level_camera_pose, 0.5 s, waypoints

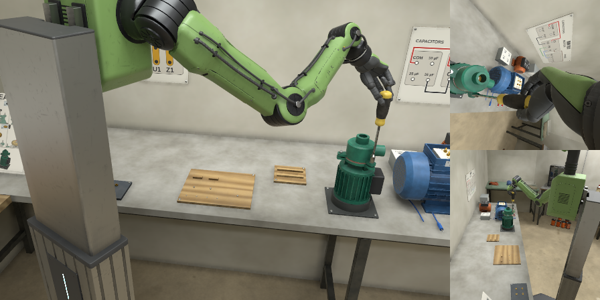R 463 382 1073, 43 78 -45, 63 10 77, 33, tips 15 23 124, 24 71 125, 6 70 125, -10 40 66. Base. Camera 767, 1 46 89, 100 -2 0
R616595518543578455563510577033t500500500i500500500m500500500r500500500 B500500500

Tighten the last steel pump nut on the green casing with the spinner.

R616596518530585456572511568029m500492500
